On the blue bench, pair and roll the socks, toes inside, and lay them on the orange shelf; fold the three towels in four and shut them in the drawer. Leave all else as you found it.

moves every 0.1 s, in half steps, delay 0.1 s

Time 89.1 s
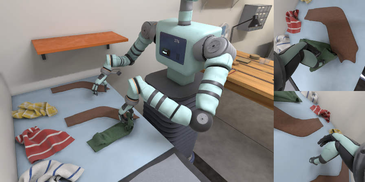C532 R449640464499600500429499430053t512506604i518572605m504572605e489618547 L494640403540591509589459521006t513469603i518451604m504450604e561605368

L479506495507484476500
L477506494507484476500
L479504495507484476500
L479504495509486477500
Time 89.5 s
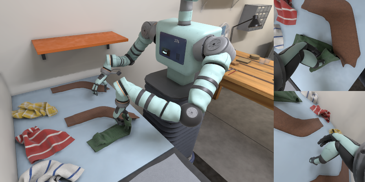C532 R449640464499600500429500430053t512506604i518572605m504572605e489618547 L490641402555581521576441528006t513469603i518452604m504450604e551600369

L482508494509488477500
L483512496509488480500
L483514493508488481500
L485516494508490481500
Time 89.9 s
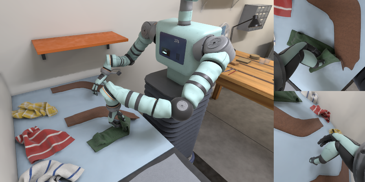C532 R449640464499600500429500430053t512506604i518572605m504572605e489618547 L486643401566568532561427530005t512469603i518452604m504450604e543596373

L483516496510490483500
L483514496509490484500
L492508497505494489500
L498504499
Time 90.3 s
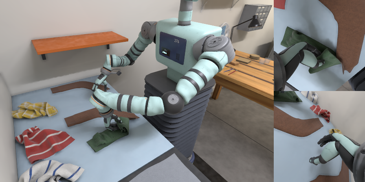C532 R449640464499600500429500430053t512506604i518572605m504572605e489618547 L483645400571557541550418528005t512469603i518452604m504450604e536594378

hold
hold
hold
hold
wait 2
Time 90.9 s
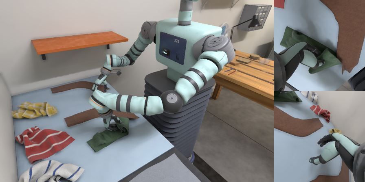C532 R449640464499600500429500430053t512506604i518572605m504572605e489618547 L483645400571557541550418528005t512469603i518452604m504450604e536594378

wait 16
L498504499
L495508497
L495506497
L497500498
Lt501493498i500504499m500502500
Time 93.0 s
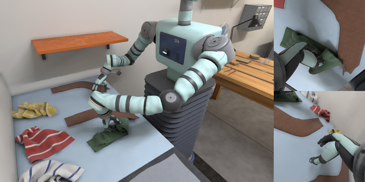C532 R449640464499600500429500430053t512506604i518572605m504572605e489618547 L481646400571557541550418528005t512469603i518452604m504450604e535593379

L501498498t501501500i500498500m500498500
L501498498t500509501i500491501m500493501
L498498499t500510501i500491501m500492501
L492496494t500510501i500492501
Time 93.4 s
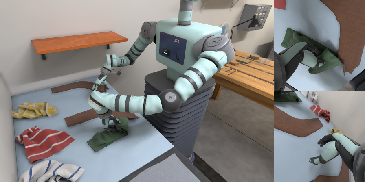C532 R449640464499600500429500430053t512506604i518572605m504572605e489618547 L481645399571557541550418528015t513474604i518446605m504446605e535593379

L486496492t500504500i500497500m500498500
L484496491t500501500
L483494490t500499500i500501500
L484494488
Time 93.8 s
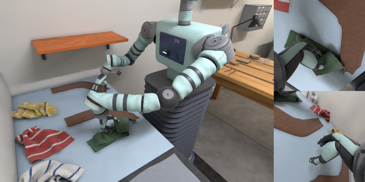C532 R449640464499600500429500430053t512506604i518572605m504572605e489618547 L477644398571557541550418528025t513480604i518442605m504442605e531590382

L484494491498502503500
L491484496494506513500
L498474499488512524500
L501470498486514527500
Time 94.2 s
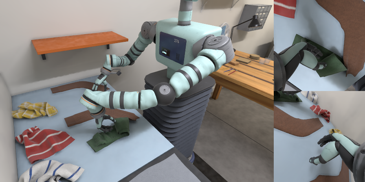C532 R448640464499600500429500430053t512506604i518572605m504572605e489618547 L474641396569563536556422529024t513479604i518442606m504442605e532589379

L504470501488514528500t500502500i500498500m500498500e532514469
L513478506488510528500e539522469
L519488511489506529500t500502500i500498500m500498500
L522492513490506527500t500503500i500497500m500497500
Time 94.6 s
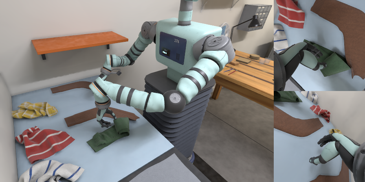C532 R449640464499600500429500430053t512506604i518572605m504572605e489618547 L476635396553582522576443531027t513481604i518441606m503440605e541593372

L525492513490506527500t500502500m500498500
L525494513490504527500t500504500i500496500m500496500
L524494515490504527500t500502500i500498500m500499500
L525494513490504527500t500505500i500496500m500496500
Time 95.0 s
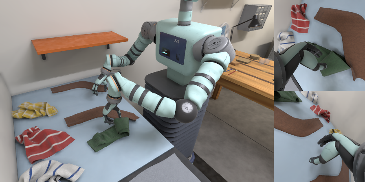C532 R449640464499600500429500430053t512506604i518572605m504572605e489618547 L480634399537592514586461532033t512484604i518437606m503437605e551599367

L525494513490504527500t500502500i500499500m500499500
L524494512489506529500t500505500i500495500m500495500
L524496512489506529500t500501500i500499500m500498500
L524496515492504529500t500505500i500494500m500494500
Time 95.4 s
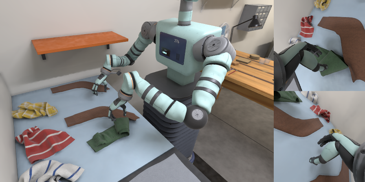C532 R449640464499600500429500430053t512506604i518572605m504572605e489618547 L484632401515599505594484531040t512487605i518434606m503434605e561604366

L524496512491504526500
L514498508494504515500
hold
L502502501500500500500
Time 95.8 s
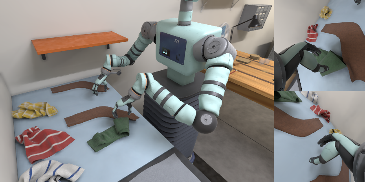C532 R449640464499600500429499430053t512506604i518572605m504572605e489618547 L487631403500600500596500528049t512491605i518429606m503429605e567606365

hold
L503504500499500502500t501501500
L507512500499502509500
L513520499496504517500
